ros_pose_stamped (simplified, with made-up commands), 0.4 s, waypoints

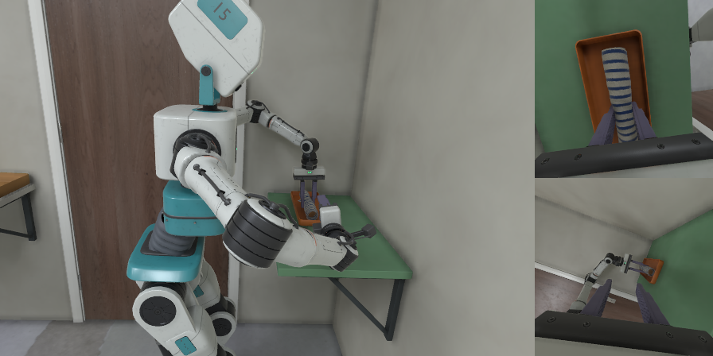R 407 -94 187, 12 99 0, 20 -2 -98, 56. L 471 324 32, 6 -1 -100, -100 7 -6, 34. Base. Camera 130 -967 548, 12 95 -29, 99 -10 6
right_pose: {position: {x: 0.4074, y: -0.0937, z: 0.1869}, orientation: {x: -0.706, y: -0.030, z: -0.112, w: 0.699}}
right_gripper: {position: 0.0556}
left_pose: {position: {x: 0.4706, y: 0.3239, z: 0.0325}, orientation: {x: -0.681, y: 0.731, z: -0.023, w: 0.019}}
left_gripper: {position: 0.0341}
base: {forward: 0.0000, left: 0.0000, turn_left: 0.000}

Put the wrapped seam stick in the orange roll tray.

right_pose: {position: {x: 0.4075, y: -0.0938, z: 0.1868}, orientation: {x: -0.706, y: -0.029, z: -0.112, w: 0.699}}
left_pose: {position: {x: 0.4646, y: 0.3248, z: 0.0238}, orientation: {x: -0.682, y: 0.731, z: -0.001, w: -0.001}}
left_gripper: {position: 0.0537}
